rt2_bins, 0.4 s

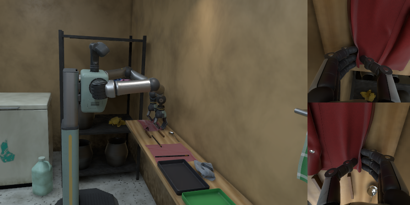R 576 -3 16, 3 0 -100, 100 6 3, 8, tips 0 -11 141, 23 14 145, 0 14 145, -23 14 145. L 576 208 17, 4 0 -100, -100 -2 -4, 7, tips 0 11 142, 23 -13 145, 0 -13 145, -23 -13 145. Base. Camera -91 -1903 691, 29 93 -23, 96 -29 6

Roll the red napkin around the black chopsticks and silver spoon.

0 126 128 128 128 128 128 253 128 130 128 128 126 128 128 126 128 128 126 128 126 128 128 128 128 128 240 128 128 129 128 129 129 128 129 129 128 130 128 128 128 128
